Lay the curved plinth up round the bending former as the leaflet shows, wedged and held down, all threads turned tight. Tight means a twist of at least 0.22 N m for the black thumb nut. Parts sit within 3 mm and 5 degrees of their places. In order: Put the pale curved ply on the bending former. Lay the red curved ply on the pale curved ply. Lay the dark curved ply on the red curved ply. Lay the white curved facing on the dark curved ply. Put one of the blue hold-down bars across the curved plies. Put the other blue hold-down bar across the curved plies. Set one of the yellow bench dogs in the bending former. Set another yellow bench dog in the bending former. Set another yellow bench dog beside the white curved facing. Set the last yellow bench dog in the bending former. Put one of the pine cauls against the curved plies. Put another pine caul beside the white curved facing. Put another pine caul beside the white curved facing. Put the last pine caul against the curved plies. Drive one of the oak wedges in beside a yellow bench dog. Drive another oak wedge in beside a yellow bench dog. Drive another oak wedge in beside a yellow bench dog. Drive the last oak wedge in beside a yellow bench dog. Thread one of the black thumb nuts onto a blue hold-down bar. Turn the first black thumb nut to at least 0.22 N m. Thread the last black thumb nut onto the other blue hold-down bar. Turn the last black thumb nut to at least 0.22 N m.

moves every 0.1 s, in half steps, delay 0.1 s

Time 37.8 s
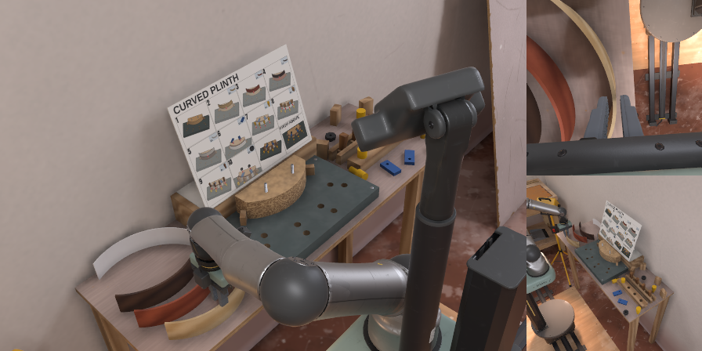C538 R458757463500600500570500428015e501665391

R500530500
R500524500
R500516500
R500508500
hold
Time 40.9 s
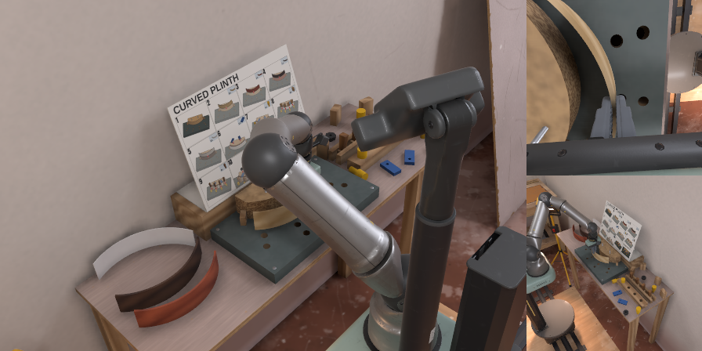C538 R507751540501600499572499430004e493654457

R496502534e495514528
R497502514e498506510
Re500500502
hold
hold
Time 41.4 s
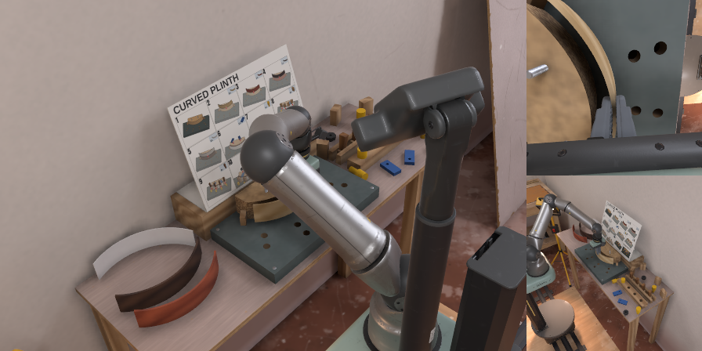C538 R506752547500600500572500430004e491657465

R493506505
R488512512502500502500
R490514510
R497510504
hold
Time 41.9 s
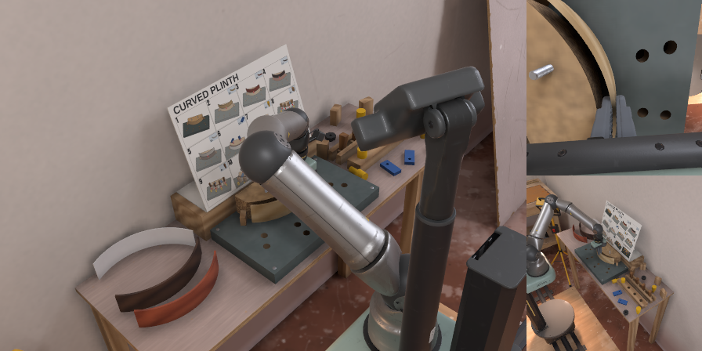C538 R505754548500600501572501430004e491659466

hold
R500502500500500500511
hold
hold
R500500500
R500488500
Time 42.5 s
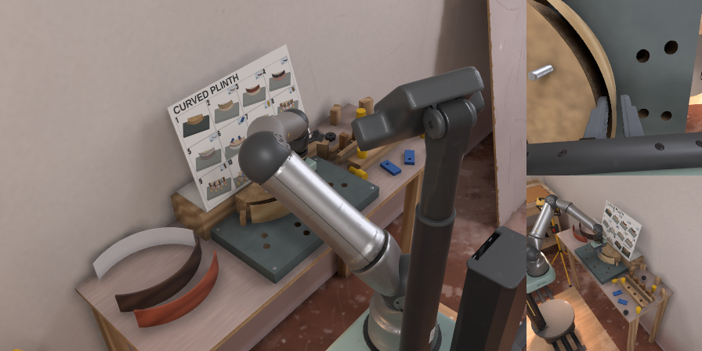C538 R505754548500600501572501430015e490659466

R500466500
R505460495
R515474485
R520494479498500500500
R522510480
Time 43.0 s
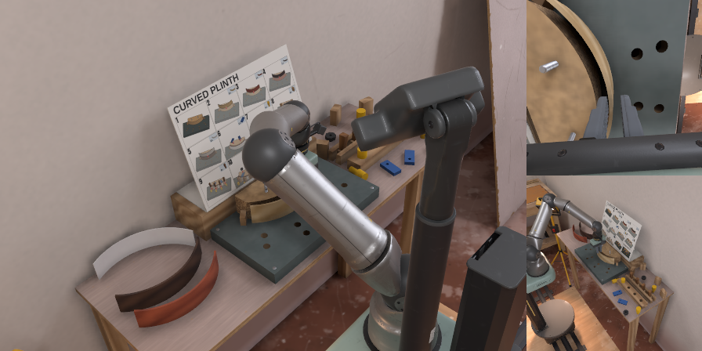C538 R507748546499600501572501430015e494654463

R515528487
R505546495e486518512
R495544505
R485524513
R485508513
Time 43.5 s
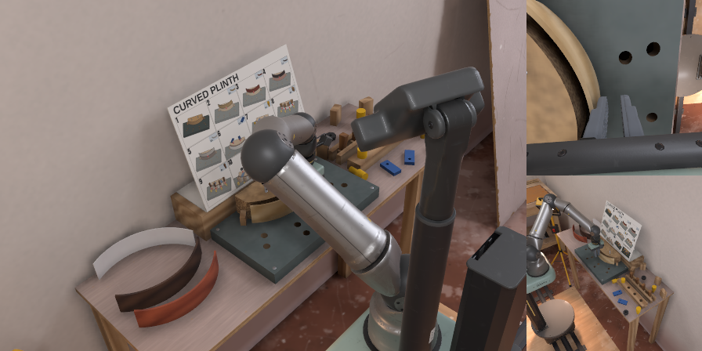C538 R508756545500600500572500430015e491658466

R490502510
R493500507
R495500505
R495500503
R498500502
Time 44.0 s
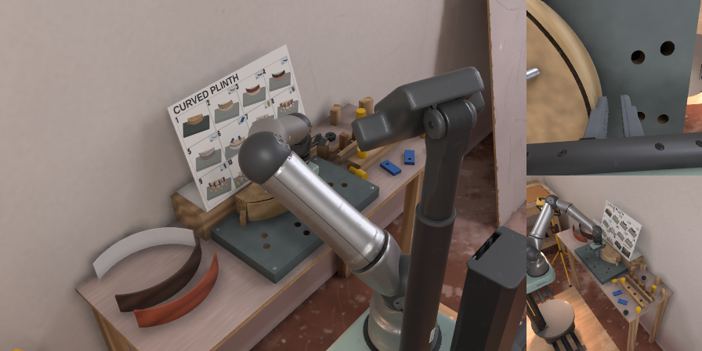C538 R506757547500600500572500430015e490659467

hold
hold
R505496495
R510492490
R503476484
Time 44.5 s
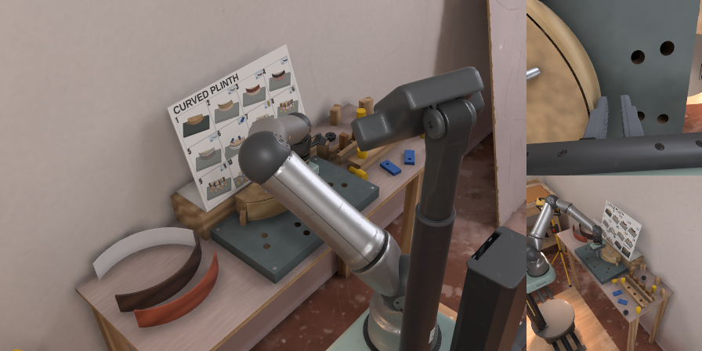C538 R507756546500600500572500430015e491658466

R490464478
R469472447
R448486417
R437494401e499486400
R436494396e501492396
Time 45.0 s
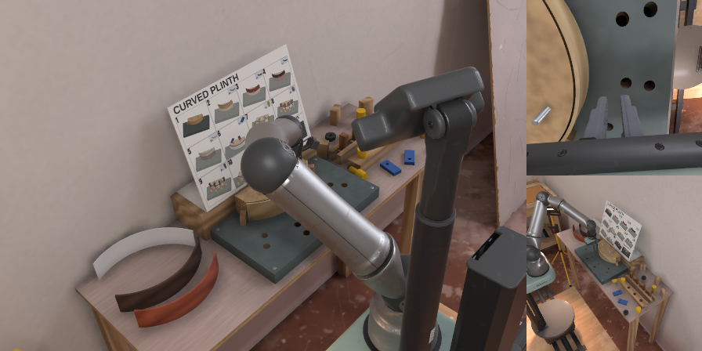C538 R498750532499600500572501430015e493653453

R432496398e507496400
R428498399e510500406
R420502404e506508412
R417504409e505514421
R412508414e501520431
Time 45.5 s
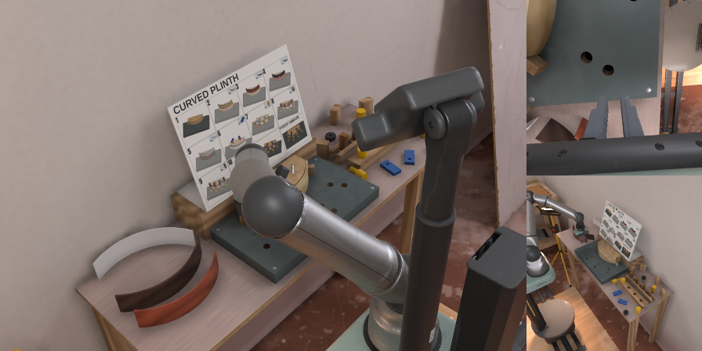C538 R476750502500600500572501430015e494654421

R408510417e495526440
R403514423
R402514427
R407514434
R416514439
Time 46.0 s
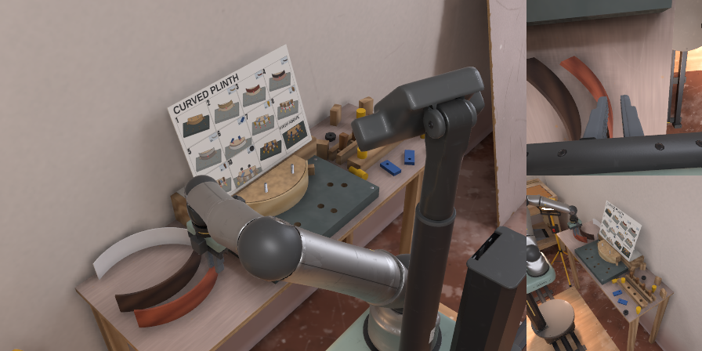C538 R450753481500600500571500430015e492662408

R437510456e486530479
R457506471
R478504486
hold
hold
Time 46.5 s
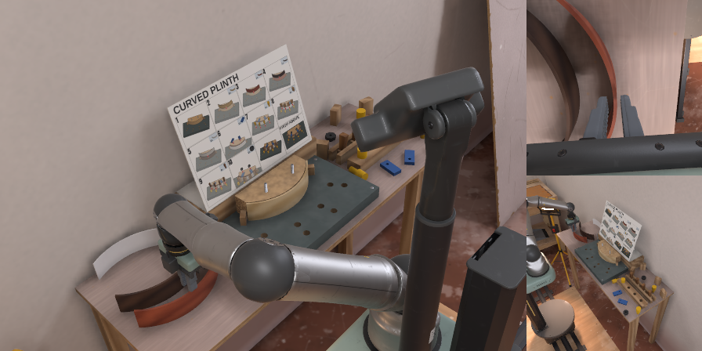C538 R439755474500600500572500430015e490667404

hold
R500512500
R500524500
R500530500
R502530500
R502524500
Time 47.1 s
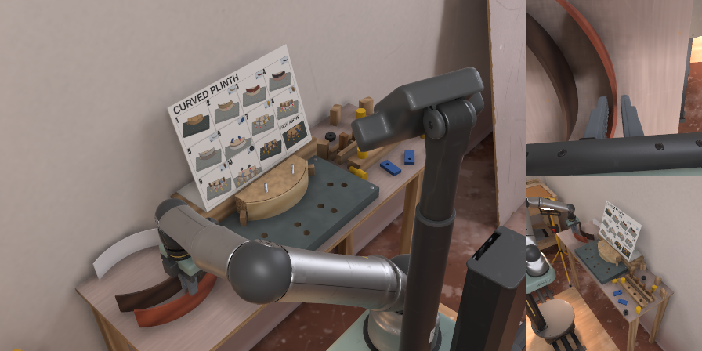C538 R439760474500600500572500430015e488669405

R500516500
hold
hold
R500500500
hold
R500500500500500500484
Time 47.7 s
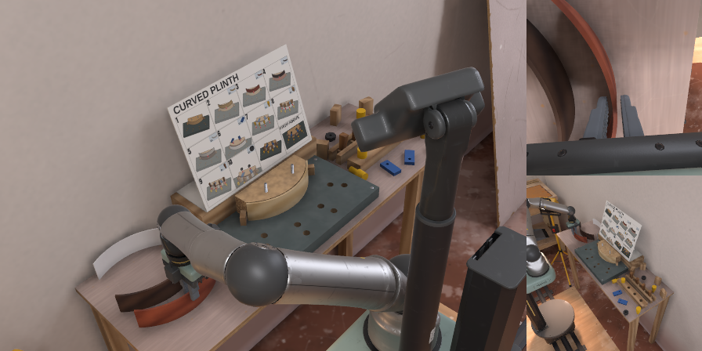C538 R439763474500600500572500430015e487669405

hold
hold
hold
R500496500
R500476500
R506454503
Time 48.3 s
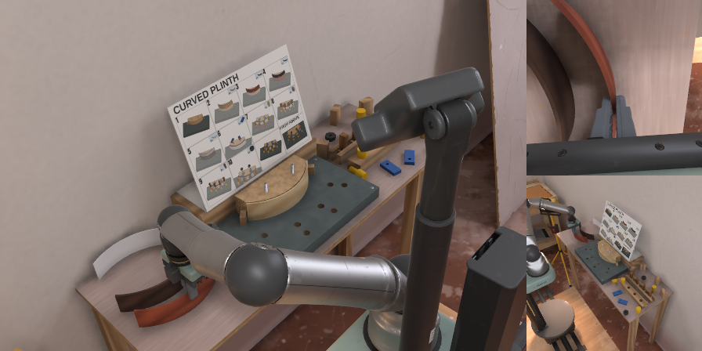C538 R440762474500600500572500430004e488669405

R530442516
R557442531
R583460546e530458514
R599480555e525464521
R605492558e521464530
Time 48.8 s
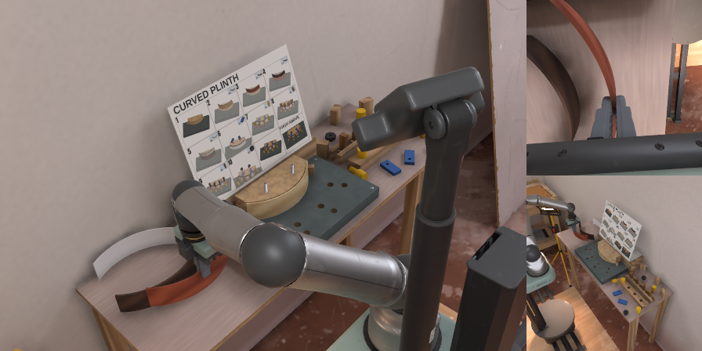C538 R454749482499600500572500430004e496658408

R606494563e519466538
R603494570e511470547
R598496575e505474558
R591500580e500480567
R586502585e496486577
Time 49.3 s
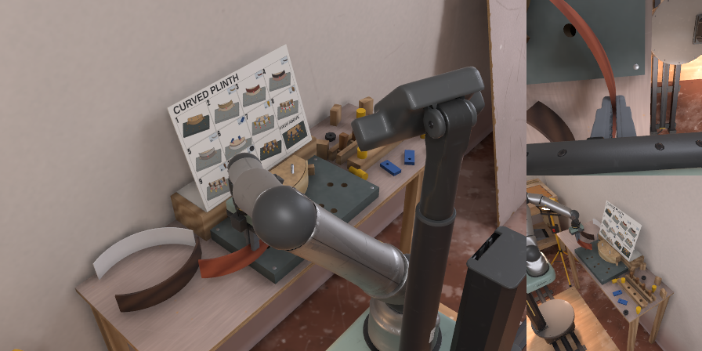C538 R482748500499600499572500430004e499649423

R581502591e492490586
R576504594e490496594
R571506597e490504598
R561508599e492512598
R543508598e488522593
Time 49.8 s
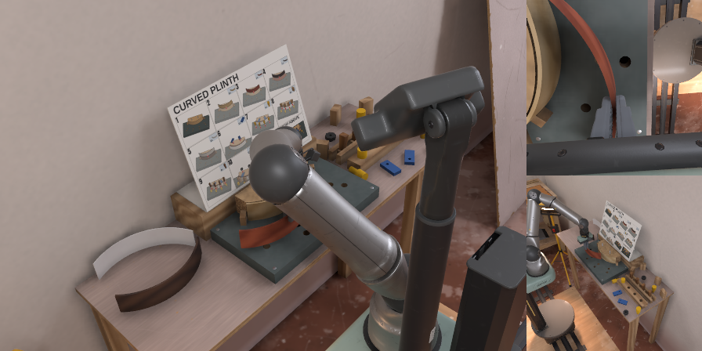C538 R503749526500600499572500430004e496649449

R524508590e484528585
R507508571
R497506548
R496504524
hold
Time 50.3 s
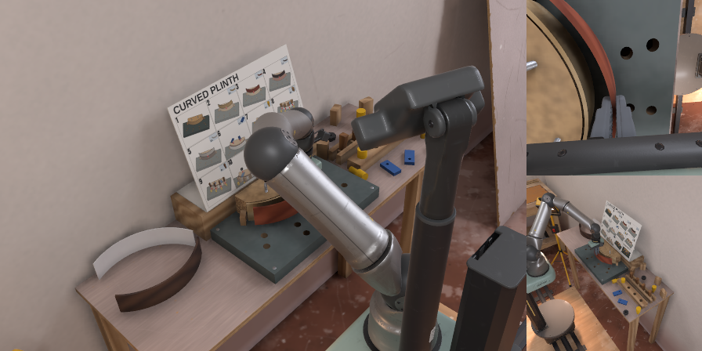C538 R507751545500600500572500430004e493655465

hold
hold
R495506503
R493512507
R495514507
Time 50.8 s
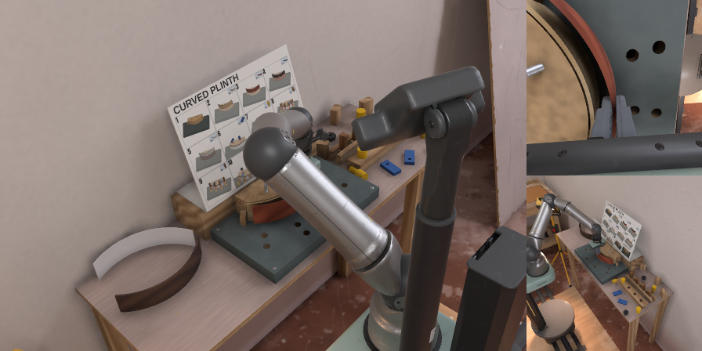C538 R506753546500600500572500430004e492656465

R497508504
R498504502
hold
hold
R500502500500500500511
hold
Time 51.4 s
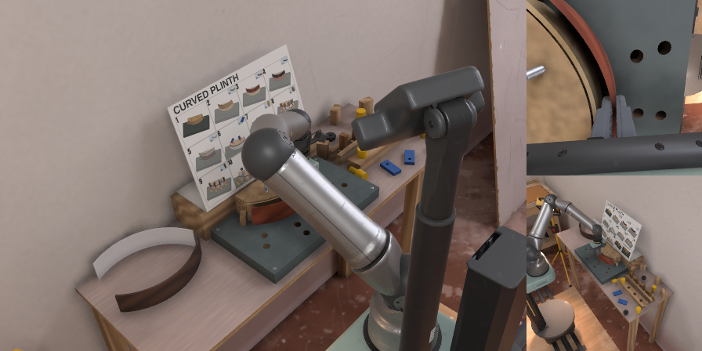C538 R506754547500600500572500430004e492657466

hold
hold
R500488500
R500466500
R505460495
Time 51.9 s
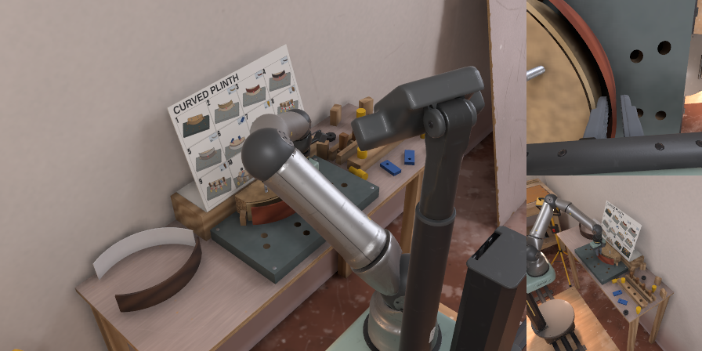C538 R506752547500600500572500430015e493656465

R515474487
R520494479
R522510480
R515528485
R505546495
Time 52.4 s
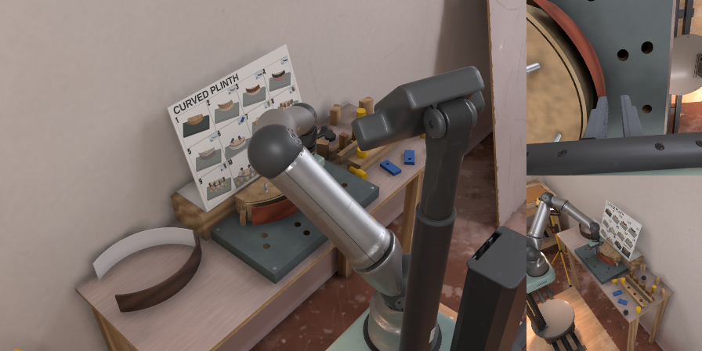C538 R510749543500600500571500430015e495653462

R495544505
R488526512
R483508515
R485502515
R490500512
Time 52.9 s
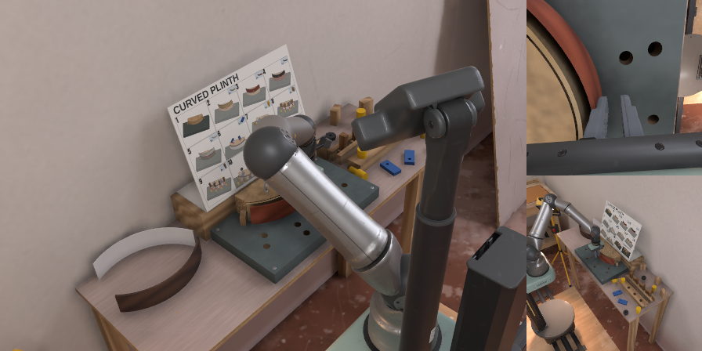C538 R508757545500600500572500430015e492657466

R493498507
hold
hold
hold
R505498495
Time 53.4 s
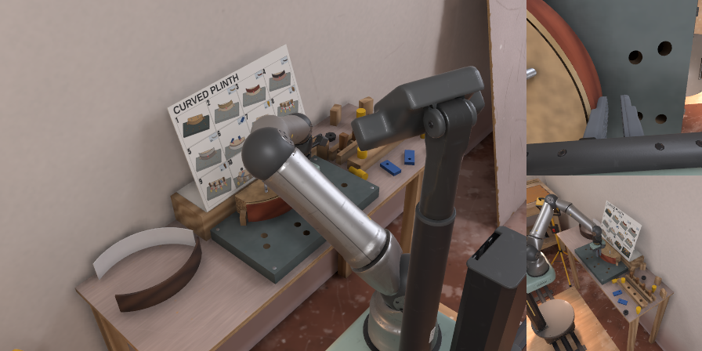C538 R507757546500600500572500430015e492657467

R510492490
R505476487
R494464480
R472474454e501484443
R455486426e499486420
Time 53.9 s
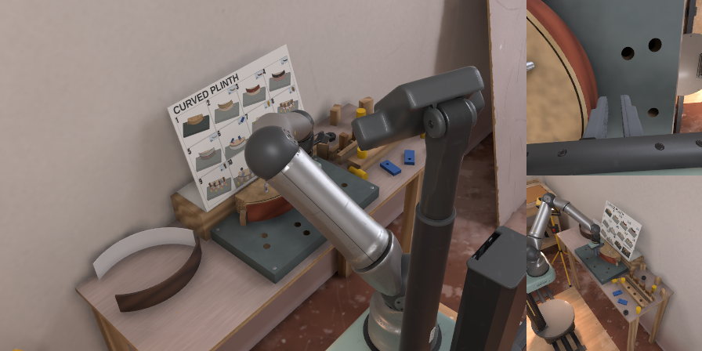C538 R506751542500600500571500430015e494653459

R444494408e503484407
R441494403e508484406
R435496402e508490406
R430498405e506498412
R423500414e503506421
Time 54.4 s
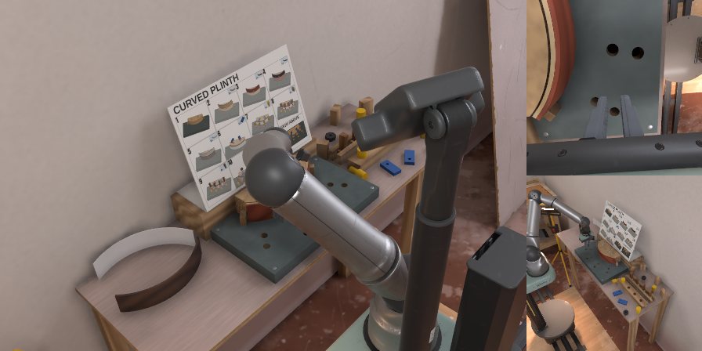C538 R490749516500600500572500430015e496650433

R415502423e498514433
R405504431e490522443
R401508441e482528456
R395510454e473534469
R391512463e467540480
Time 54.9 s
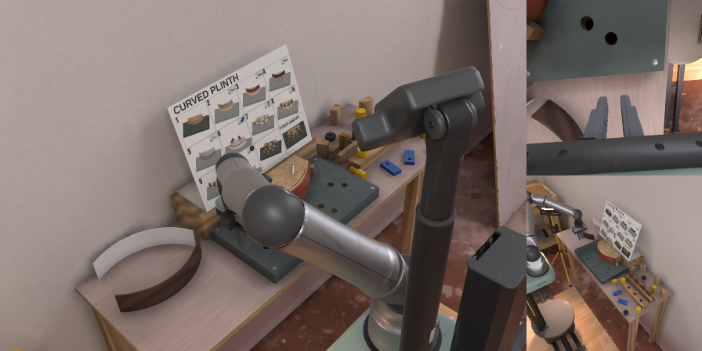C538 R465751497500600500571500430015e492657419

R388512467
R390512467
R400512471
R411512475
R432508483
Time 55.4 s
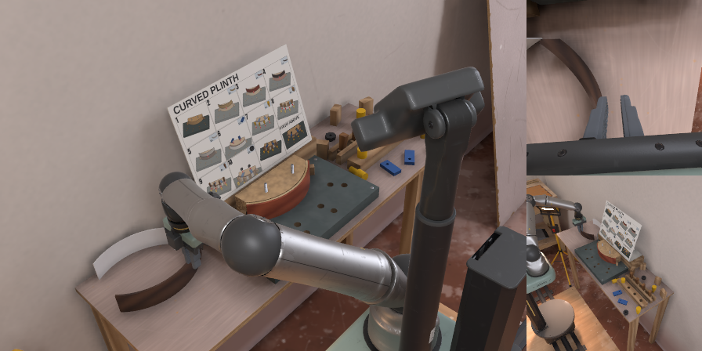C538 R435754488500600500572500430015e482668417

R455504490
R479502494
hold
hold
hold
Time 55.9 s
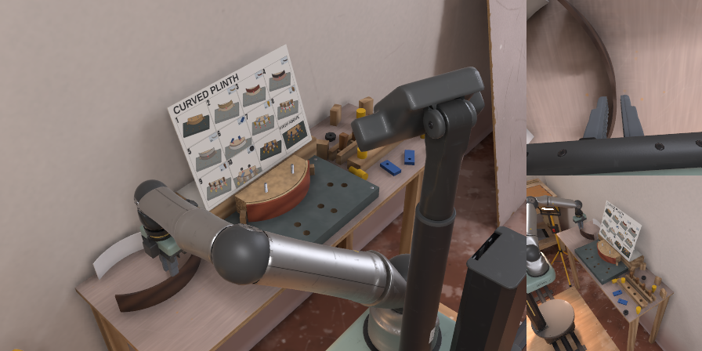C538 R427755486500600500572500430015e481671417

R500512500
R498526500
R498532500
R500532500
R500526500
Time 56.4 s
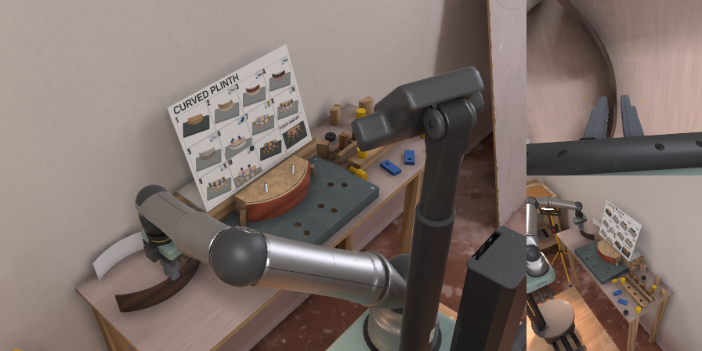C538 R427760486500600500572500430015e479673418

R500516500
hold
hold
hold
R500500500500500500484
hold
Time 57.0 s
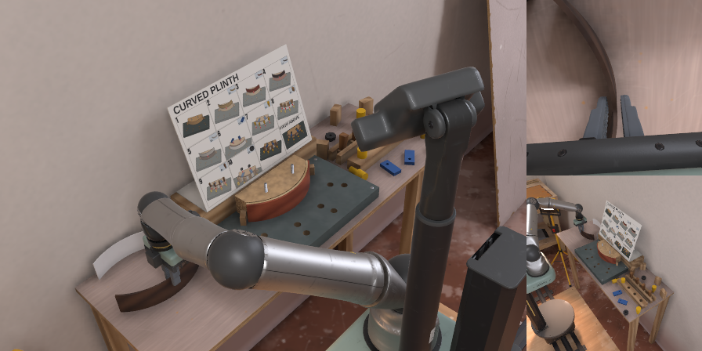C538 R427763486500600500572500430015e478674418

hold
hold
R500488500
R500466500
R510440502
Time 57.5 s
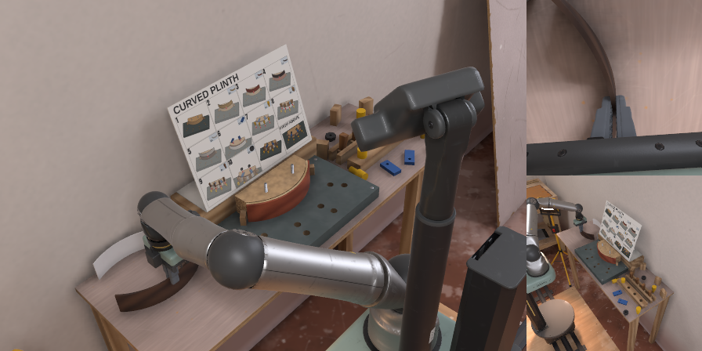C538 R427762486500600500572500430004e478674418

R526418505
R555426508e539452487
R591456513
R611480517
R620490521
